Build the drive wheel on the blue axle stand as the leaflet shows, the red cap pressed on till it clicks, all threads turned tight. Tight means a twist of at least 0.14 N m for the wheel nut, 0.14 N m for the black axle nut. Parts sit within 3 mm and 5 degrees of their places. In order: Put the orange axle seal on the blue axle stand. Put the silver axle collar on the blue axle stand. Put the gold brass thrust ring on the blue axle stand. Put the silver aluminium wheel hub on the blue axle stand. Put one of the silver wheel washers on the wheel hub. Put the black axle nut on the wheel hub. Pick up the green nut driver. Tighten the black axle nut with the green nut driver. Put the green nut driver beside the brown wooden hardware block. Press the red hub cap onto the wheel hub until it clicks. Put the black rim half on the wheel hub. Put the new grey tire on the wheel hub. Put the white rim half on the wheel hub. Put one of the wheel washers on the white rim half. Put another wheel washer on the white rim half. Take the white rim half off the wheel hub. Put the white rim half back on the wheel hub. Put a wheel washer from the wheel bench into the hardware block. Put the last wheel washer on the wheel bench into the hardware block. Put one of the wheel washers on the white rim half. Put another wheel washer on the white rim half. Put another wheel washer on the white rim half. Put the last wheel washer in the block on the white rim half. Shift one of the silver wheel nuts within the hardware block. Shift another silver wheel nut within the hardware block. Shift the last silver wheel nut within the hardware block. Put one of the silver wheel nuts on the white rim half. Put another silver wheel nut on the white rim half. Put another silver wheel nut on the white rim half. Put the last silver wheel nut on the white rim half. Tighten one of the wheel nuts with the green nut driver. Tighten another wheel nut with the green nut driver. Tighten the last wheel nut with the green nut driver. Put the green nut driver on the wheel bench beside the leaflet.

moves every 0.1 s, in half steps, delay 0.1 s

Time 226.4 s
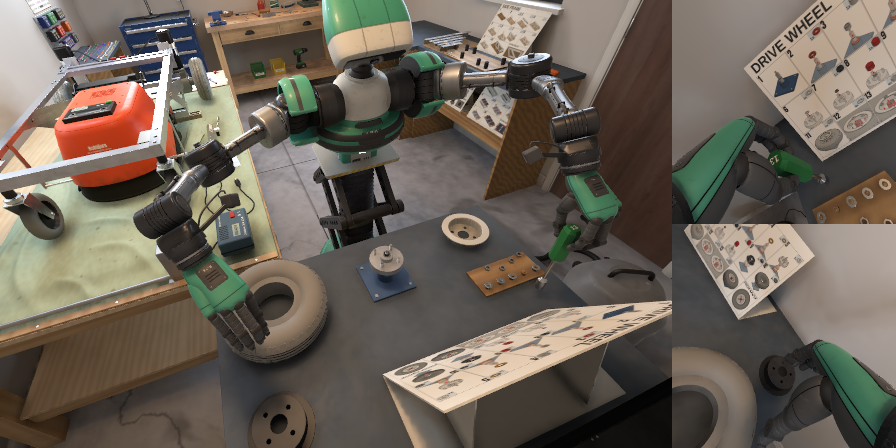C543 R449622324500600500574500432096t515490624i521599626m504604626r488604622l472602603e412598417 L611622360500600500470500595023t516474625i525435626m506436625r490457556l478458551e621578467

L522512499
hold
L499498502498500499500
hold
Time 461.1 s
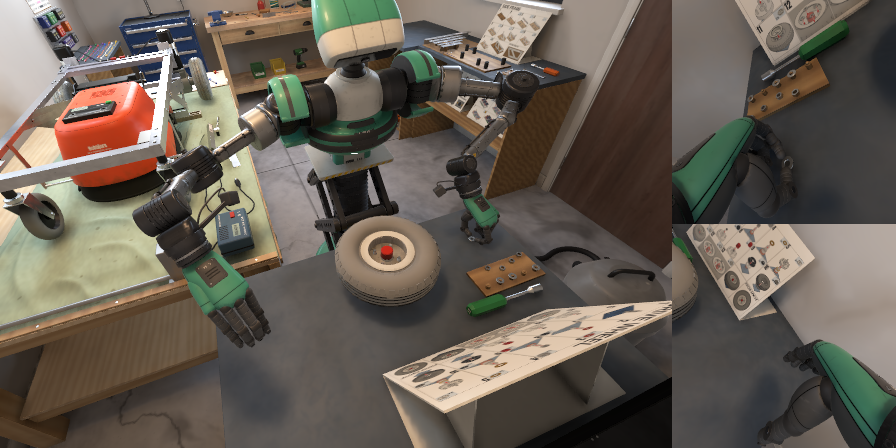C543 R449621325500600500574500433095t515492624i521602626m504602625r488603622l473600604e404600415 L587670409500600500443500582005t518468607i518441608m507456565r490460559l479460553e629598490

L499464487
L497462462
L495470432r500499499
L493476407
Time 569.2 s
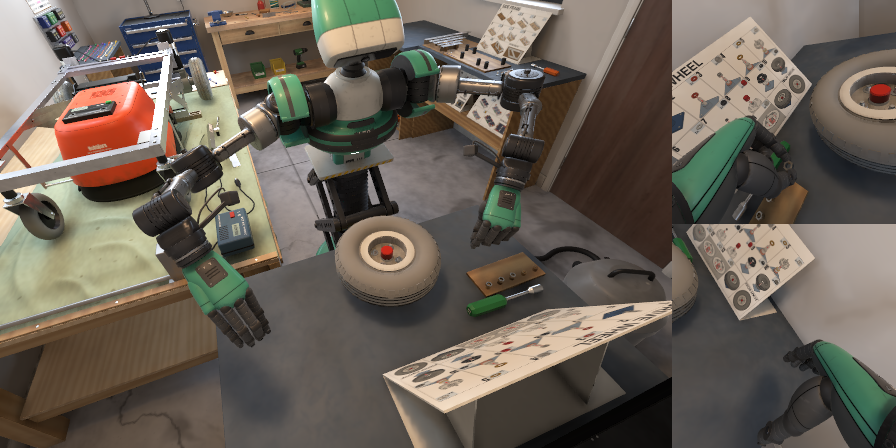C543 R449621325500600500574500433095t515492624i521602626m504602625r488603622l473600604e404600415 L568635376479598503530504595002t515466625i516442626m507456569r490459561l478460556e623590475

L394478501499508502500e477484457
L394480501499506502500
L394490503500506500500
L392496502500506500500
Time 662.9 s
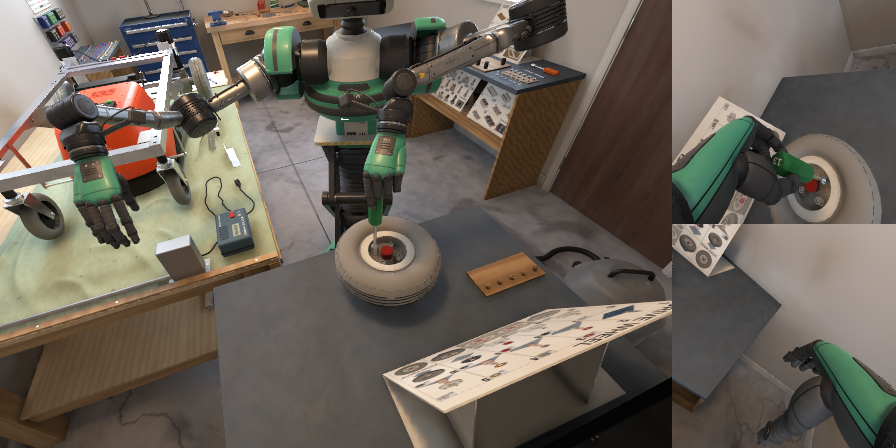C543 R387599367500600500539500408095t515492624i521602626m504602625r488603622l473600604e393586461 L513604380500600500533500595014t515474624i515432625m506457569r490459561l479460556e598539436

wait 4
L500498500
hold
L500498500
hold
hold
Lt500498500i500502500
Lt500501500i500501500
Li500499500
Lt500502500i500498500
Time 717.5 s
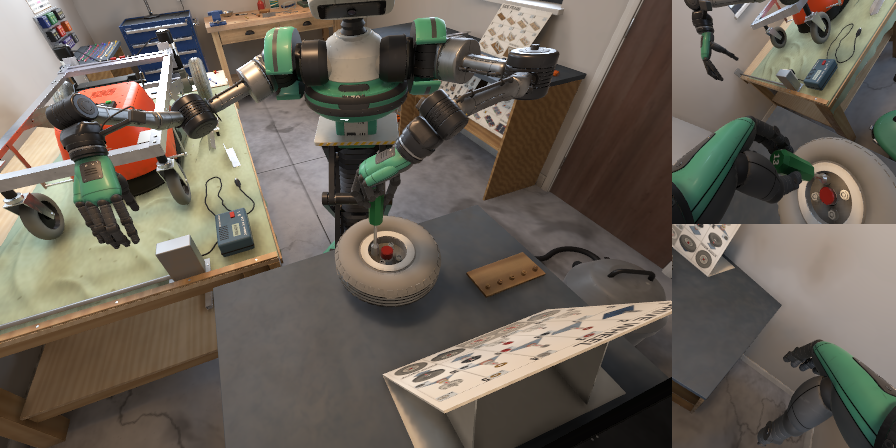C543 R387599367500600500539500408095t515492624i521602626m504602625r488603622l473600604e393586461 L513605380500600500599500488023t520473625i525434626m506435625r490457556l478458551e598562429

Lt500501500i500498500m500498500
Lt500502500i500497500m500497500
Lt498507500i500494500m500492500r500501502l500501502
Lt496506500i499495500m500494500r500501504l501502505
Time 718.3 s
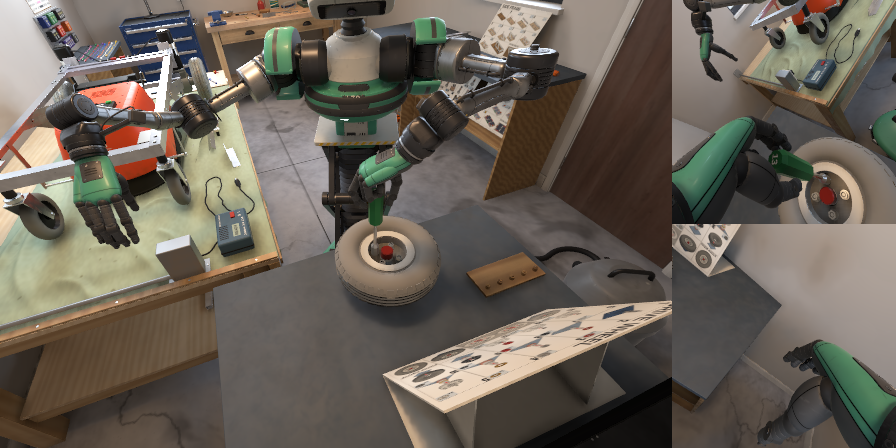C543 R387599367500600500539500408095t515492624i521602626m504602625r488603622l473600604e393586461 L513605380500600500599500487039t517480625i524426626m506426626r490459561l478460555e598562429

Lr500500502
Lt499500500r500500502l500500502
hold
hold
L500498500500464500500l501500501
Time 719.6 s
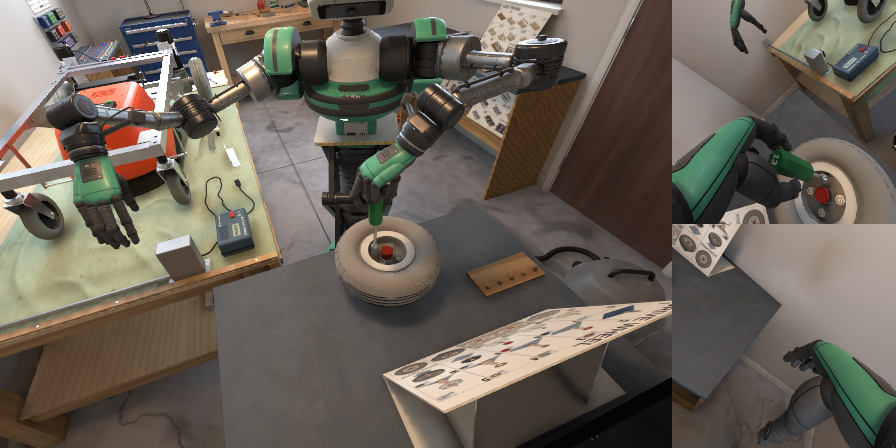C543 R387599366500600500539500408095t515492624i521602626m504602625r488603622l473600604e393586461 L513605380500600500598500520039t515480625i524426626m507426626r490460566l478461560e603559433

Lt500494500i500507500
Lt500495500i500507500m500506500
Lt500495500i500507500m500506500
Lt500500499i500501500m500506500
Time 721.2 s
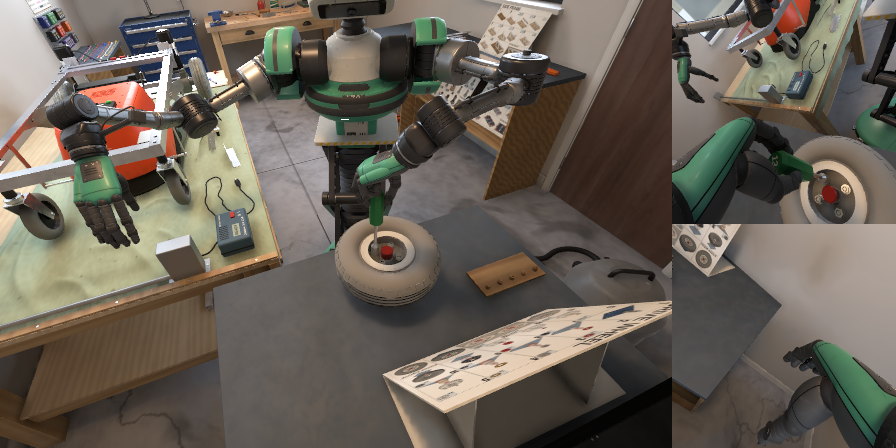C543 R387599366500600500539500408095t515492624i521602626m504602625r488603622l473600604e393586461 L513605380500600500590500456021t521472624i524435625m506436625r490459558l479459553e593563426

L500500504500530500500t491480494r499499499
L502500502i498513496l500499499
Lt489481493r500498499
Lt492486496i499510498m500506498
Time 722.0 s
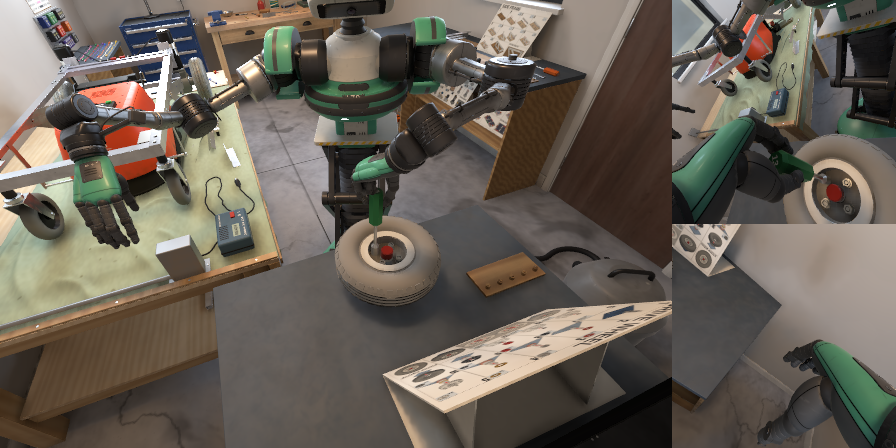C543 R387599367500600500539500408095t515492624i521602626m504602625r488603622l473600604e393586461 L513605380500600500578500437023t524472624i524433626m505435625r490459556l478458551e585564423

Lt499502500i500498500m500498500
Lt498506500i500494500m500494500r500500502l500501501
Lt495507500i500493500m501492500r500500504l500502504
Lt494505500i500495499m501494500r500499505l500501503
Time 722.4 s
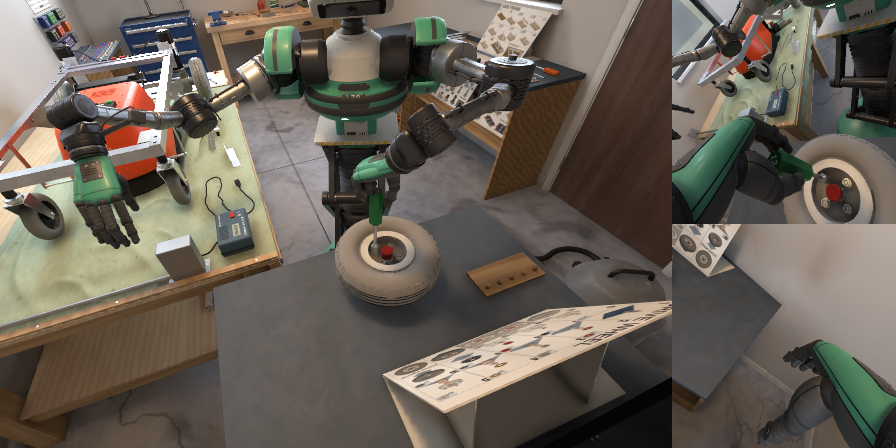C543 R387599367500600500539500408095t515492624i521602626m504602625r488603622l473600604e393586461 L513605380500600500578500437032t522477624i524429626m505430625r490459557l478459552e584564423

Lt495502500m501498500r500501505l501501505
Lt497501500r500501504
Lt498500500r500501503l501501504
Lr500500502l500500502
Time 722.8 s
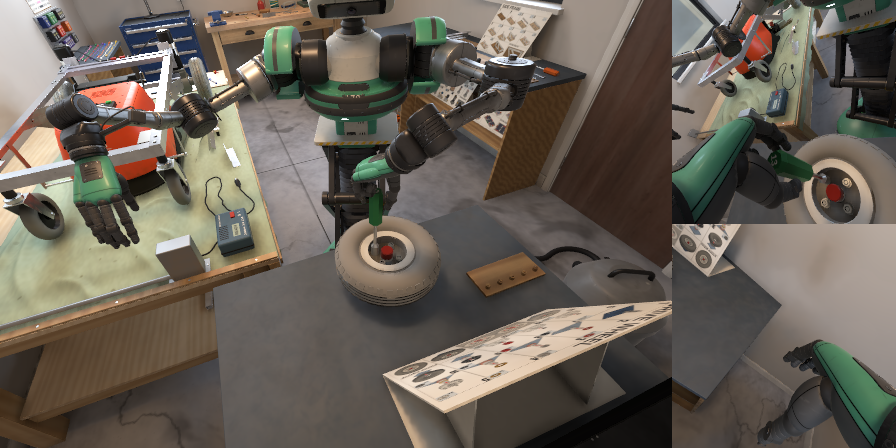C543 R387599367500600500539500408095t515492624i521602626m504602625r488603622l473600604e393586461 L513605380500600500578500437039t516480624i524426625m506426625r490460564l479461557e584564423

Li500501500r500500502l500500502
hold
L500500500500492500500
L500500500500458500500e538490516
L502498500500422500500
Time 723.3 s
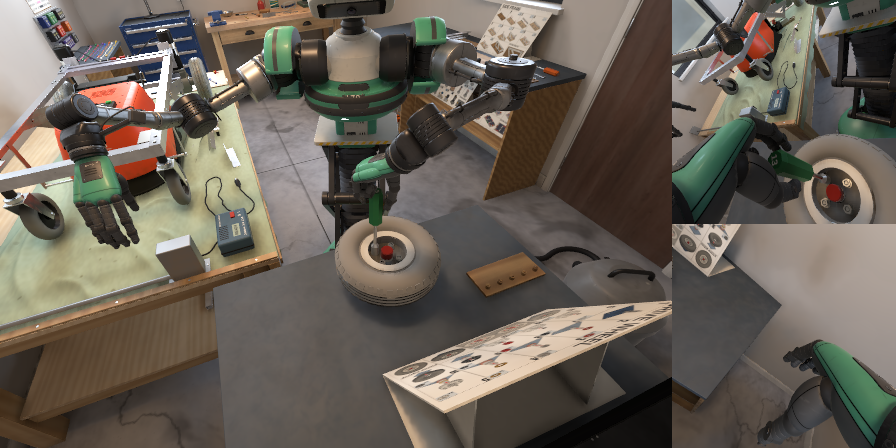C543 R387599367500600500539500408095t515492624i521602626m504602625r488603622l473600604e393586461 L513605380500600500581500441039t515480624i524427625m506426625r490460566l479461560e585564423

L504496502500402500500
L502496502500398500500
L500498502500398502500e559468543
L498498500500398502500
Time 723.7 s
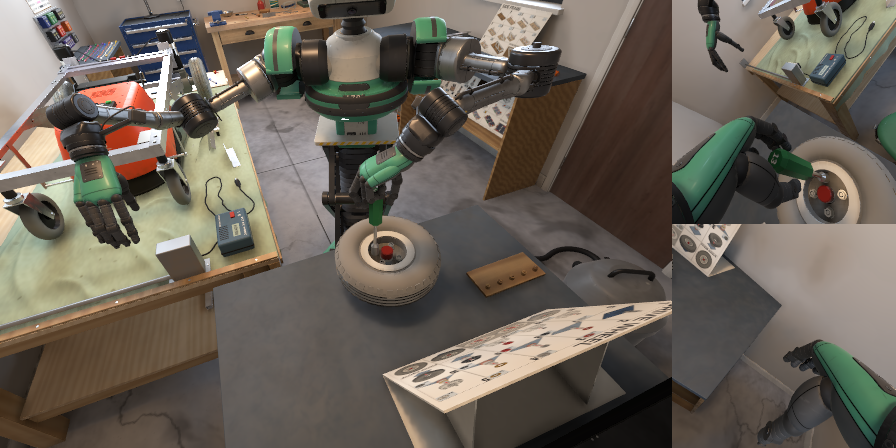C543 R388599367500600500539500408095t515492624i521602626m504602625r488603622l473600604e393586461 L514605380501600500600499506039t515480624i524427625m506426625r490460566l479461560e599561430

L498498500500400502500
L498498502500404502500
L500498502500406502500
L500498502500404500500e474454494
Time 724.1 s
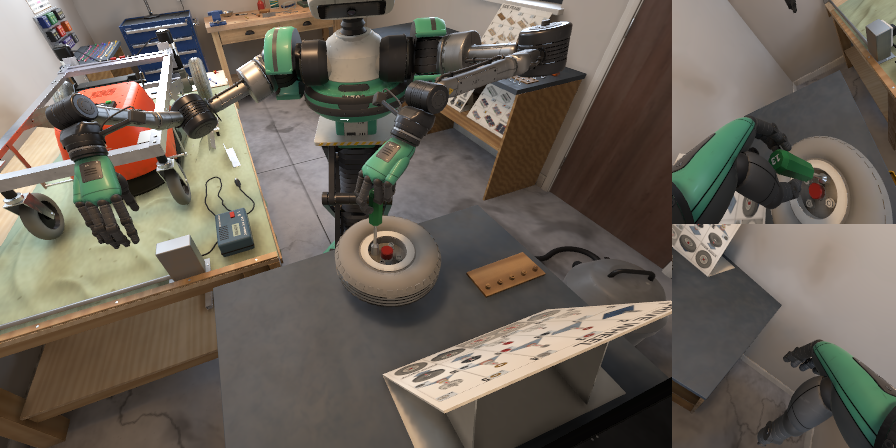C543 R387599367500600500539500408095t515492624i521602626m504602625r488603622l473600604e393586461 L513605380500600501573499569039t515480624i524427625m506426625r490460566l479461560e606553436

L498500500500400500500
L498500500500398500500
L498502500502396500500e428466467
L498500498502396500500
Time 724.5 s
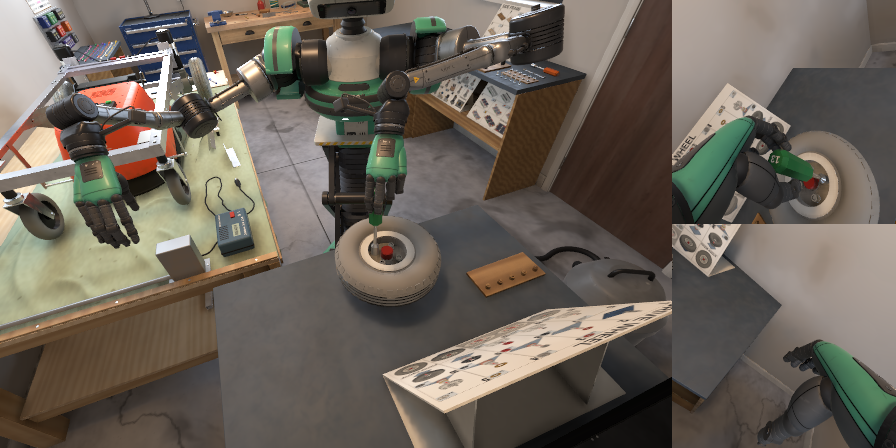C543 R387599367500600500539500408095t515492624i521602626m504602625r488603622l473600604e393586461 L513605380499600500511500599039t515480624i524427625m506426625r490460566l479461560e598545433

L498500500502396498500
L500500502502398498500e406488467
L500500502500426498500
L500500502500464498500
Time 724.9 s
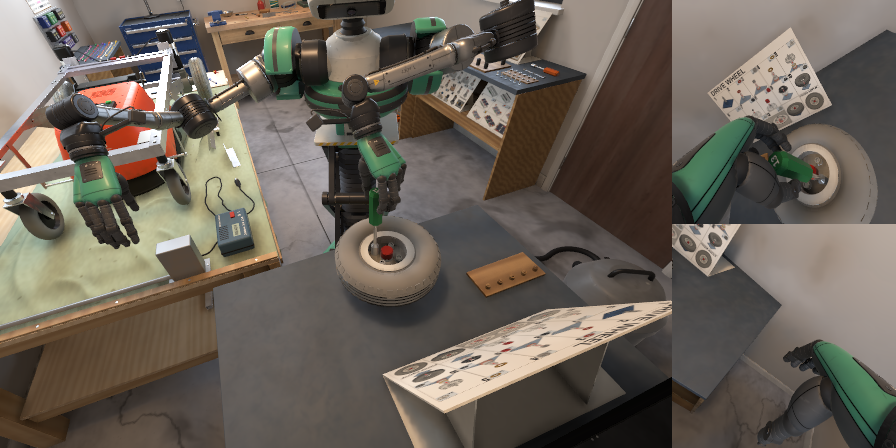C543 R387599366500600500539500408095t515492624i521602626m504602625r488603622l473600604e393586461 L513605380499600500443500582039t515480624i524427625m506426625r490460566l479461560e581541427

L500500502
hold
Lt500499500
Lt500495500i500504500m500504500
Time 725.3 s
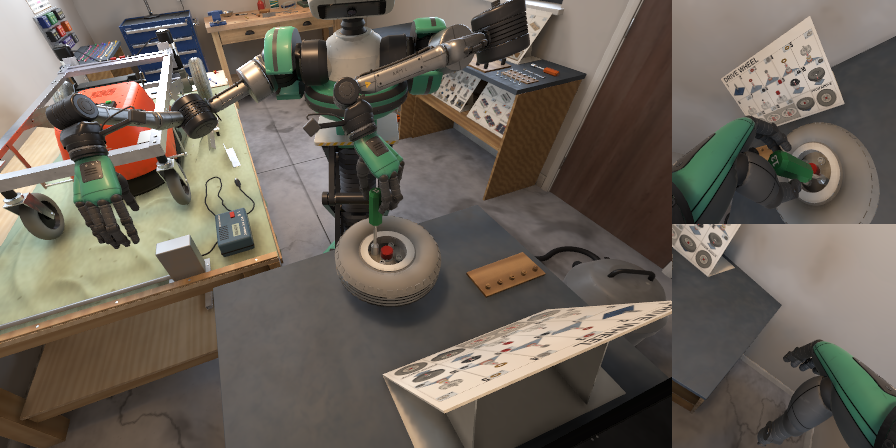C543 R387599367500600500539500408095t515492624i521602626m504602625r488603622l473600604e393586461 L513605380500600499436500577039t515480624i524427625m507426625r490460566l479461560e576540426

hold
Lt499495500i500504500m500505500
Lt499496500i500504500m500505500
Lt500496500i500504500m500504500
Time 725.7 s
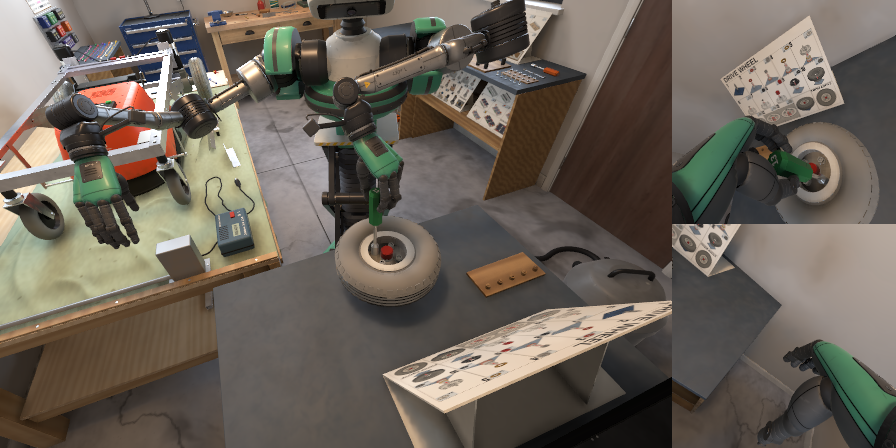C543 R387599367500600500539500408095t515492624i521602626m504602625r488603622l473600604e393586461 L513605380500600500436500577029t515475624i524431625m506431625r490460566l479461560e576540426

Lt500501500i500504500m500499500
Li500501500m500499500
Lt500493499i499501500m500503499
Lt501486497i499503499m500507498r500500497l500500497
Lt501488497m500506498l501500497
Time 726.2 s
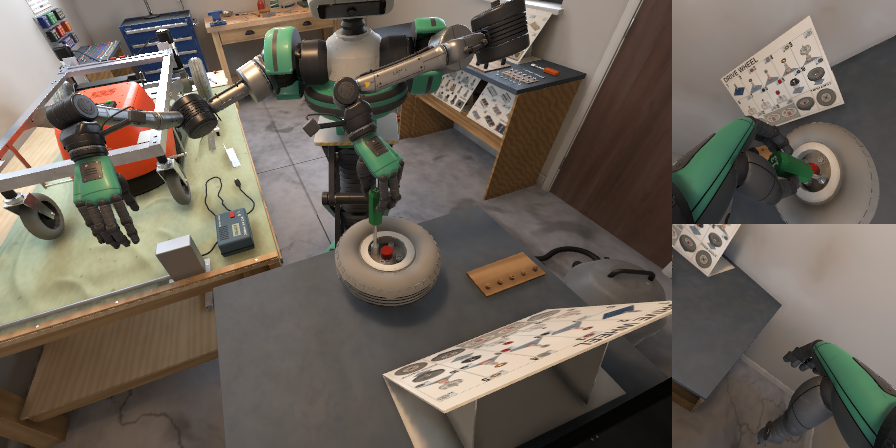C543 R387599367500600500539500408095t515492624i521602626m504602625r488603622l473600604e393586461 L513605380500600500436500577027t515475625i524433625m507432625r490460566l479461560e576540426

L500498502t501488497i499505499r500500497
L500494500m499507498r500500497l501499498
L500488500l500500498
L500482500r500500497l500500498
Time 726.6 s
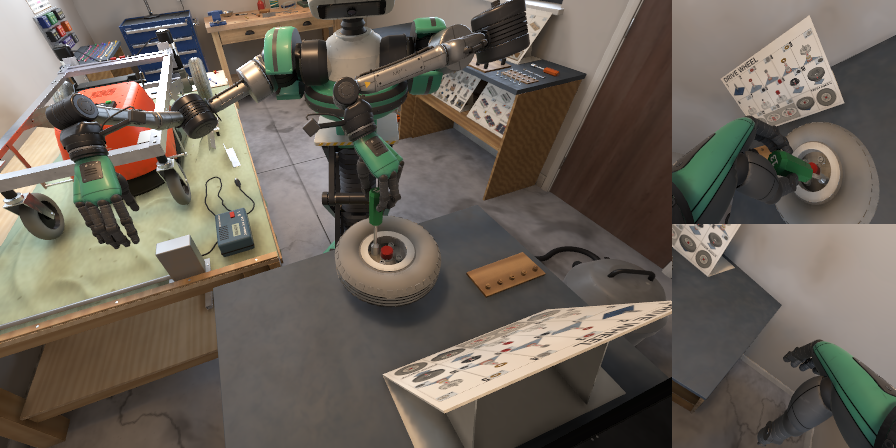C543 R387599367500600500539500408095t515492624i521602626m504602625r488603622l473600604e393586461 L513605380500600500436500577024t515472624i523433625m506433625r490460562l479460556e576540426

L500478502m500506498r500500497l500500498
L500474502
L502472500r500499498l500499498
L502474500t500487496i500506498m500507497r500499498l500499498
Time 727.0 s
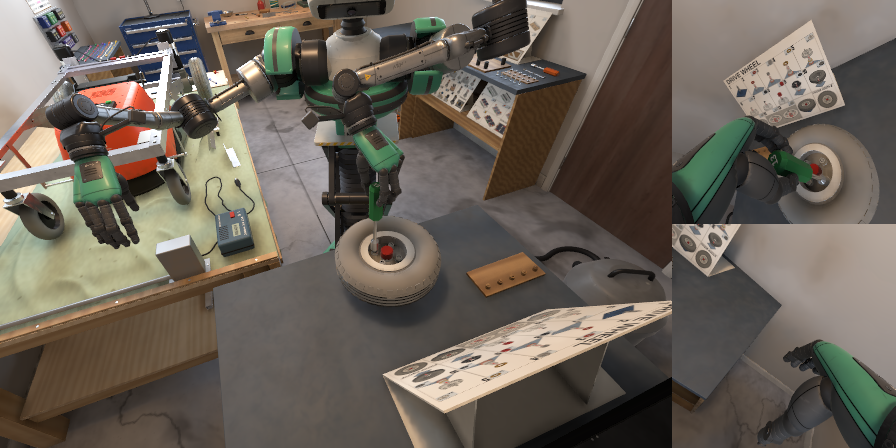C543 R387599367500600500539500408095t515492624i521602626m504602625r488603622l473600604e393586461 L513601380500600500436500577024t515472624i523433625m506433625r490460559l479460554e577539427

L500482500t500485496i500507498m500508497
Lt500484495m500509497r499499499l500499499
Ll500499499
Lr500499499
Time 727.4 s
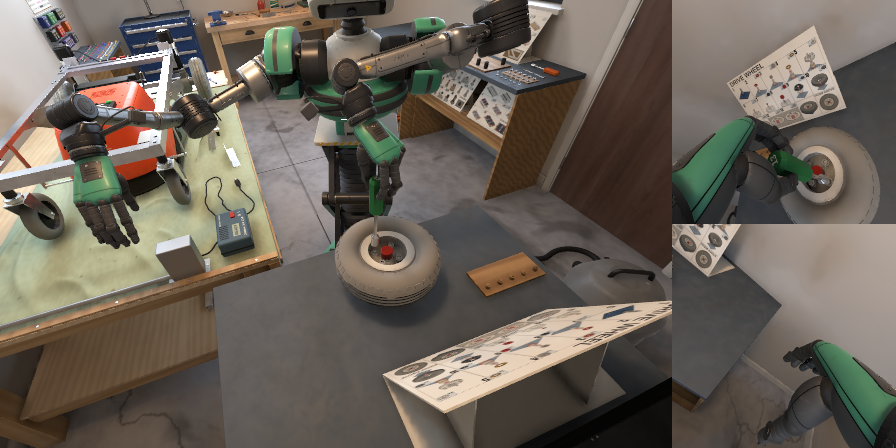C543 R387599367500600500539500408095t515492624i521602626m504602625r488603622l473600604e393586461 L513597380500600500436500577024t515472624i524434625m506433625r490459557l478459552e577538427

Lr500498499
L512498496500504500500
L528498490500510500500
L542498483500514500500
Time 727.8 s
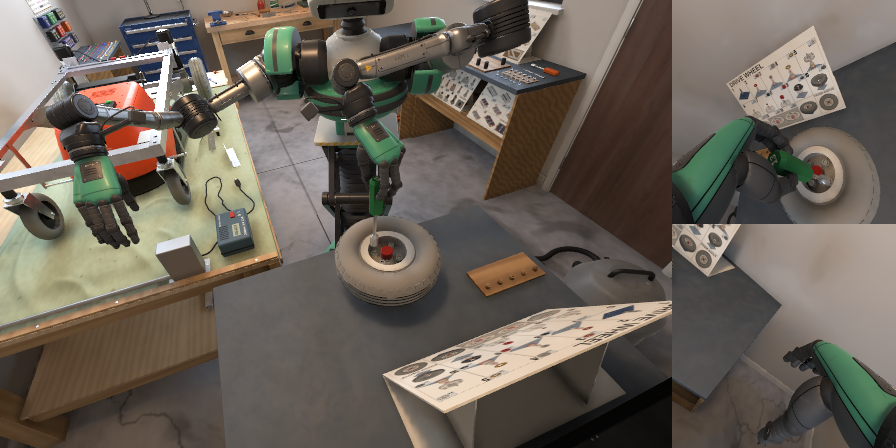C543 R387599367500600500539500408095t515492624i521602626m504602625r488603622l473600604e393586461 L514598380500600500437500578023t515472624i524434625m506433625r490457556l478458551e578538428

L548498481500514500500e548502517
L550498481500516500500e550500521
L550498481500516500500e548504521
L546498483500514500500e544508519
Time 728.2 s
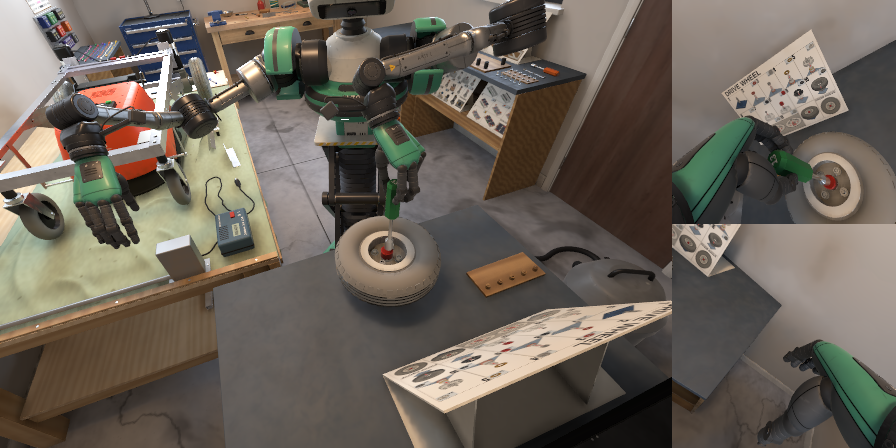C543 R387599366500600500539500408095t515492624i521602626m504602625r488603622l473600604e393586461 L523598376500600500446500584023t515472624i524434625m506433625r490457556l478458551e587539430

L540498486500512500500e538508518
L526498490498508500500
hold
hold
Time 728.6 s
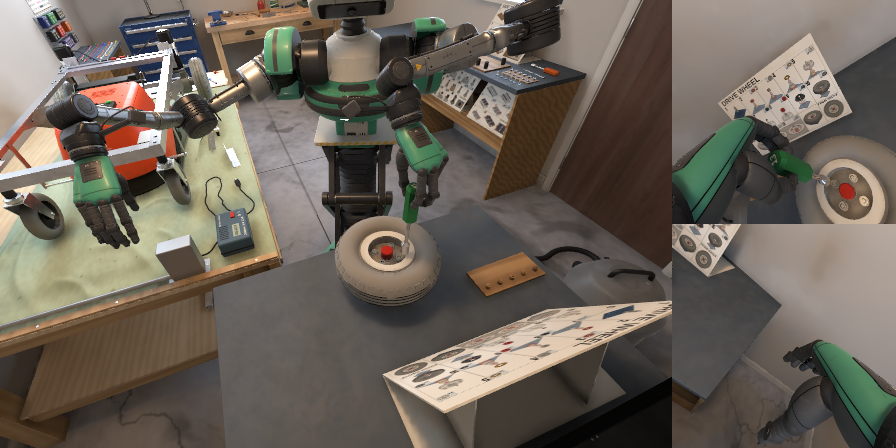C543 R387599366500600500539500408095t515492624i521602626m504602625r488603622l473600604e393586461 L531597372500600500453500588023t515472624i524434625m506433625r490457556l478458551e595540433

hold
L500498500
hold
hold
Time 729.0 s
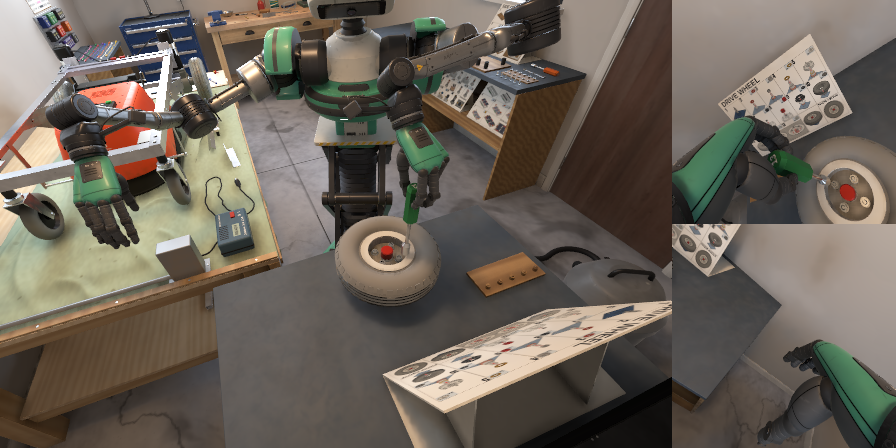C543 R387599367500600500539500408095t515492624i521602626m504602625r488603622l473600604e393586461 L531598372500600500453500588023t515472624i524434625m506433625r490457556l478458551e595540433

L502496500
hold
L500498500
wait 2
L494498502502504500500
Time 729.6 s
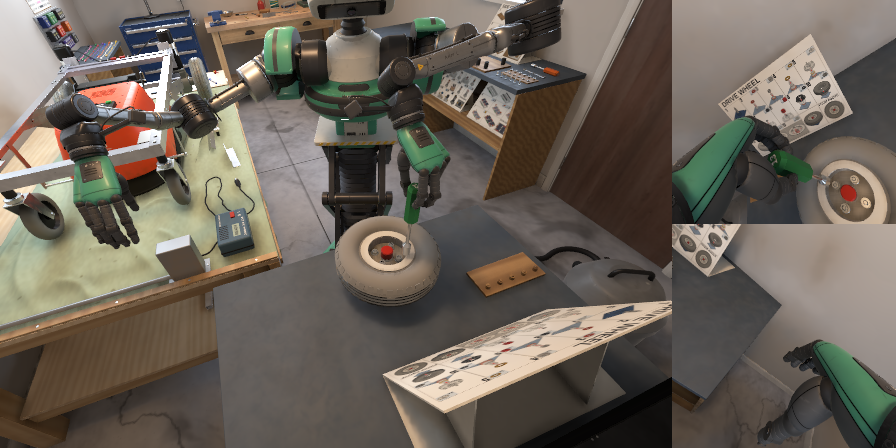C543 R387599367500600500539500408095t515492624i521602626m504602625r488603622l473600604e393586461 L531597372500600500453500588023t515472624i524434625m506433625r490457556l478458551e595540433

L486500506502506500500
L482504506500506500500
L484510504500506500500
L490516502
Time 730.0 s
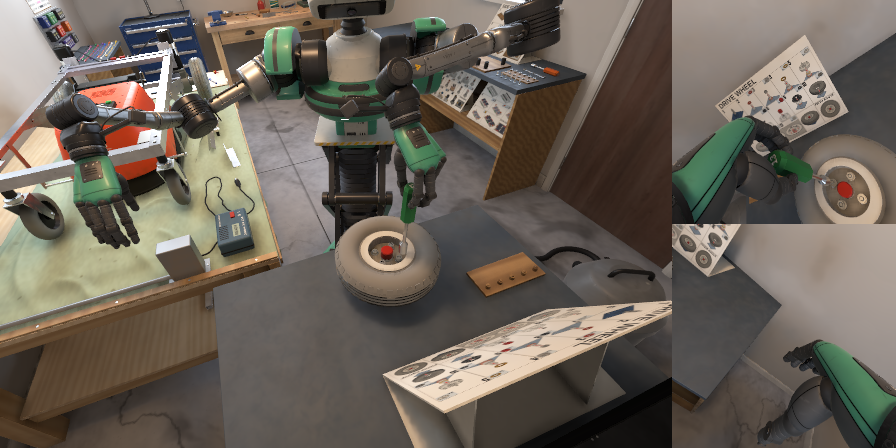C543 R387599367500600500539500408095t515492624i521602626m504602625r488603622l473600604e393586461 L529598373500600500456500590023t515472624i524434625m506433625r490457556l478458551e594540433

L496518502
L500516502498490500500
L502512502500474500500
L500508500500474500500
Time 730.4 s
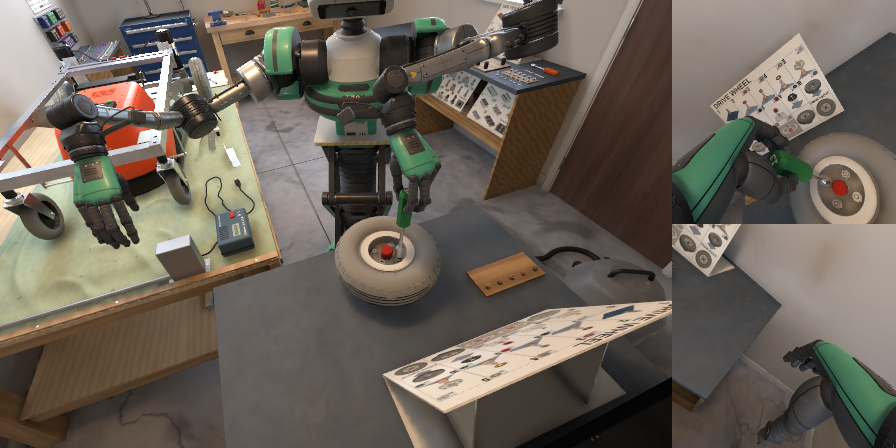C543 R387599366500600500539500408095t515492624i521602626m504602625r488603622l473600604e393586461 L528601373500600500455500590023t515472624i524434625m506433625r490457556l478458551e593542432

L498504500
L500504500500502500500
L502504500500514500500
L504504500500518500500e514500508
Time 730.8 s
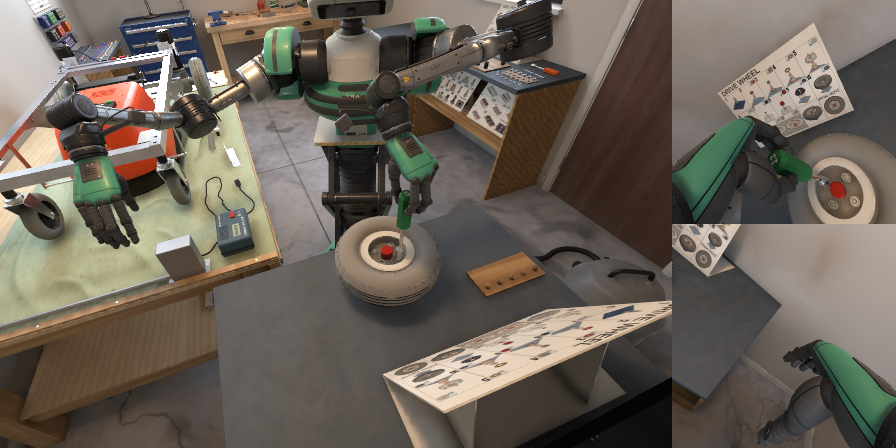C543 R387599367500600500539500408095t515492624i521602626m504602625r488603622l473600604e393586461 L527603373500600500446500584023t515472624i524434625m506433625r490457556l478458551e591542430

L500504500500520500500
L498504500500520500500
L498504502500520500500t501485496i498507498m500510496
L500504502500520500500
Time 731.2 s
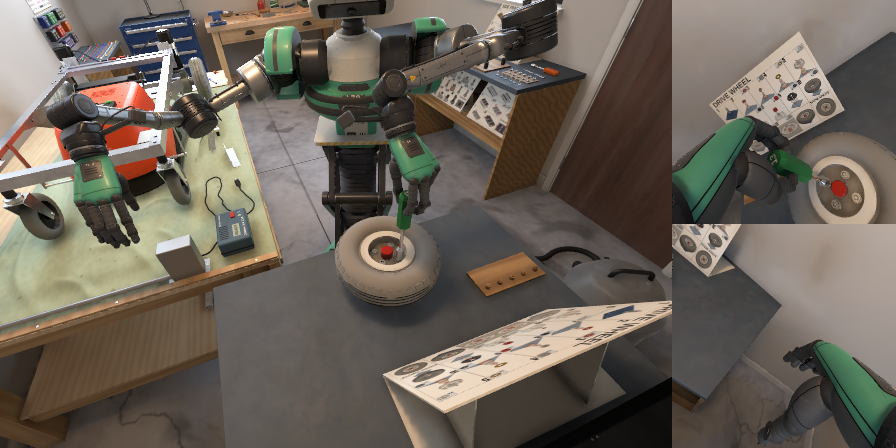C543 R387599367500600500539500408095t515492624i521602626m504602625r488603622l473600604e393586461 L527603373500600500458500591023t515472624i524434625m506433625r490457556l478458551e594542432

L502504502500520500500
L502506500500520500500
L500508500500518500500
L500508498502512500500
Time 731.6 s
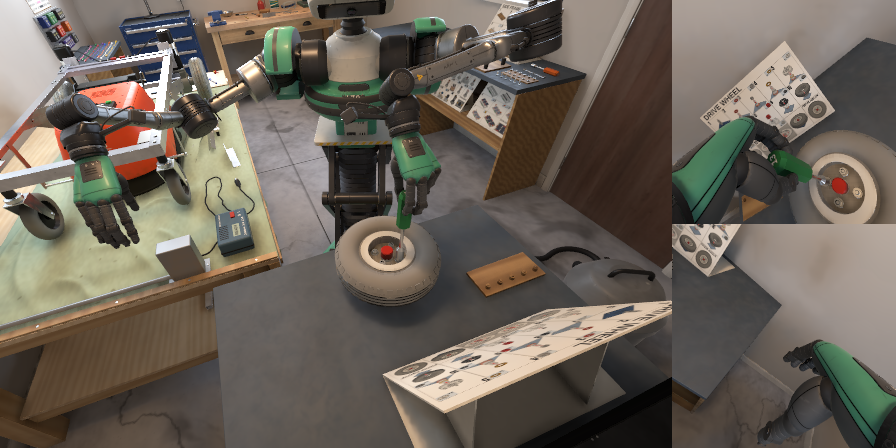C543 R387599367500600500539500408095t515492624i521602626m504602625r488603622l473600604e393586461 L527603373500600500471500596023t515472624i523434625m507433625r490457556l478458551e597543433

hold
hold
L502502500
L502496500
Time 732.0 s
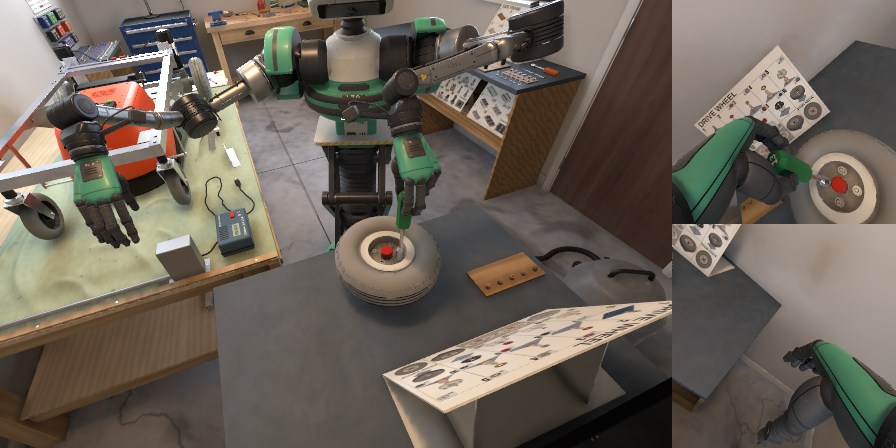C543 R387599367500600500539500408095t515492624i521602626m504602625r488603622l473600604e393586461 L527603373500600500476500597023t515472624i523435625m507433625r490457556l478458551e598544434

L500492500
L500490498500498500500
L498492498498488500500e490488498
L500496500498478500500e480488492
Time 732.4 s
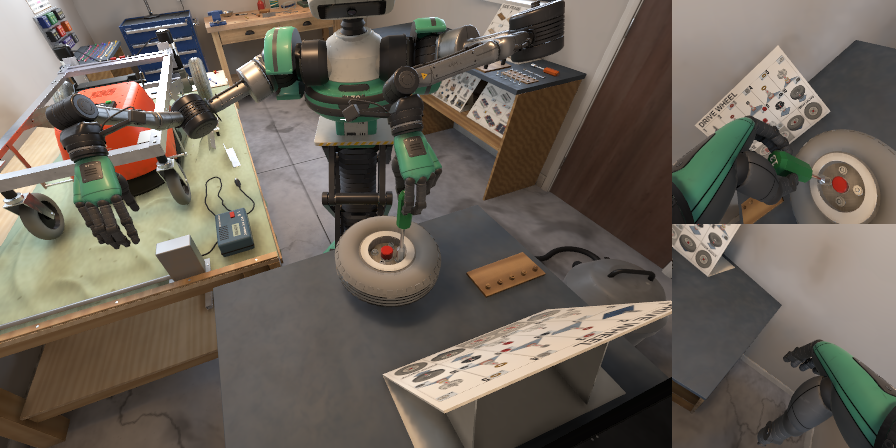C543 R387599366500600500539500408095t515492624i521602626m504602625r488603622l473600604e393586461 L527602373500600501475499597023t515472624i523435625m507433625r490457556l478458551e598543434

L500498502500468500500
L500500500502466500500
L500500498500468500500
L500500500500474500500
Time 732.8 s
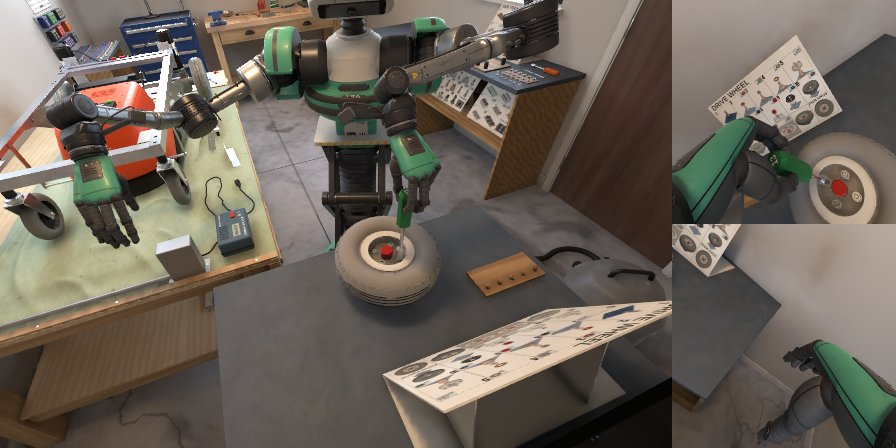C543 R387599367500600500539500408095t515492624i521602626m504602625r488603622l473600604e393586461 L527602373500600500456500590023t515472624i523435625m507433625r490457556l478458551e593542432

L500502502500484500500
L500504502t499485496m499509497
L502504500
L500504500500502500500
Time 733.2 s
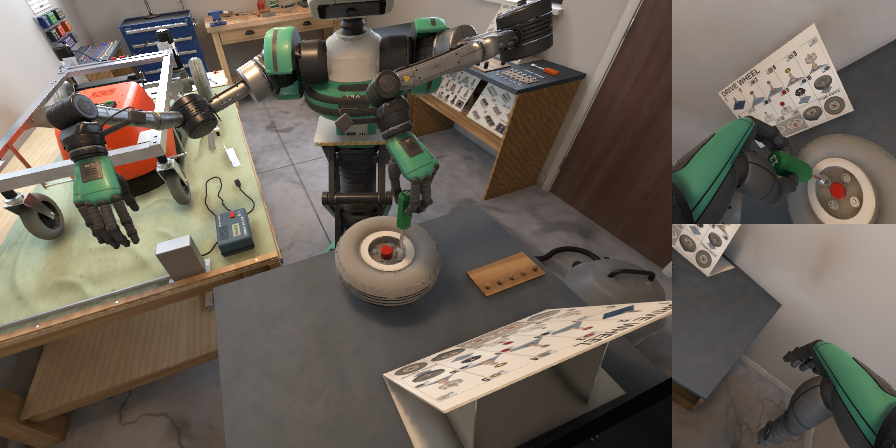C543 R387599367500600500539500408095t515492624i521602626m504602625r488603622l473600604e393586461 L527602373500600500445500584023t515472624i523435625m506433625r490457556l478458551e590542430

L500504500500508500500
L500504500500516500500
L500504500500518500500e514500508
L500504500500520500500
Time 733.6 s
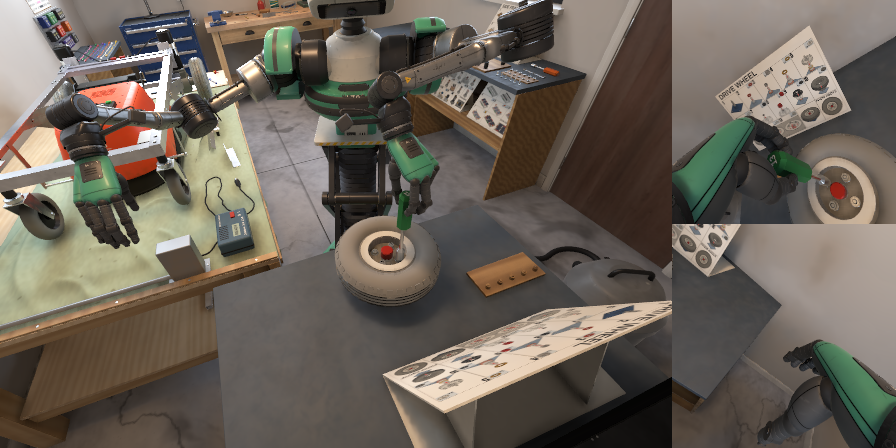C543 R387599367500600500539500408095t515492624i521602626m504602625r488603622l473600604e393586461 L527603372500600500450500587023t514472624i523435625m506433625r490457556l478458551e592542431

L498504500500520500500
L498504502500520500500
L500504502500520500500
L502504502500520500500
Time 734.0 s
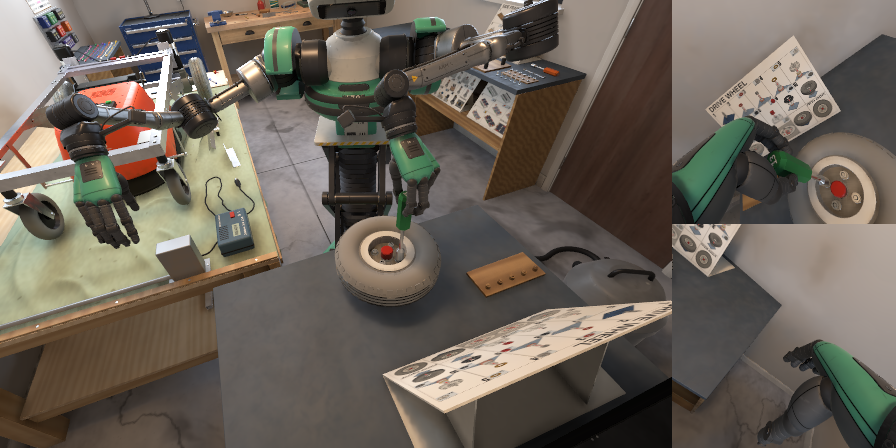C543 R387599367500600500539500408095t515492624i521602626m504602625r488603622l473600604e393586461 L527603372500600500462500593023t514472624i523435625m506433625r490457556l478458551e595542432

L502506502500518500500
L500508500500516500500
hold
L500508500502504500500
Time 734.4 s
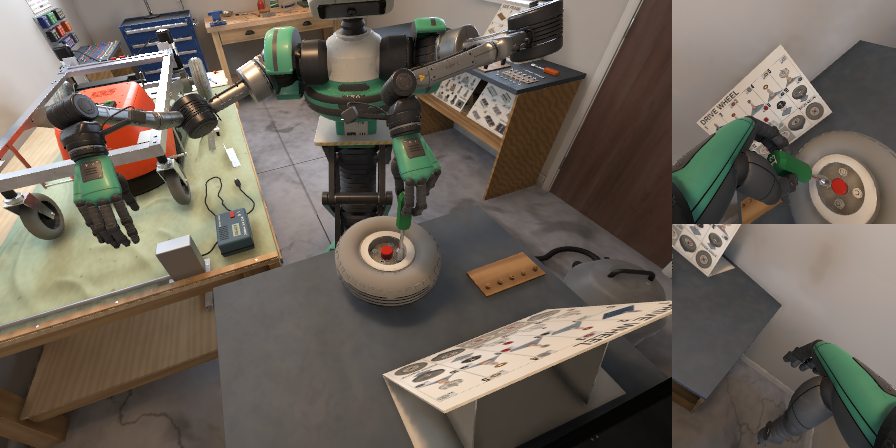C543 R387599367500600500539500408095t515492624i521602626m504602625r488603622l473600604e393586461 L527603373500600499474501597023t514472624i523435625m506433625r490457556l478458551e598544433

hold
hold
L502502500
L502496500
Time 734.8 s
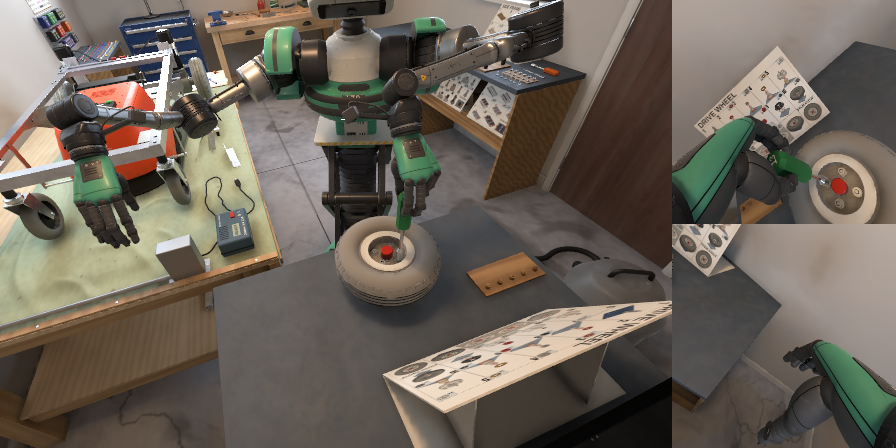C543 R387599367500600500539500408095t515492624i521602626m504602625r488603622l473600604e393586461 L527603373500600500476500597023t514472624i523435625m506433625r490457556l478458551e598544434

L500492500e496490502
L500490500500498500500
L500492502500488500500
L500496502500476500500
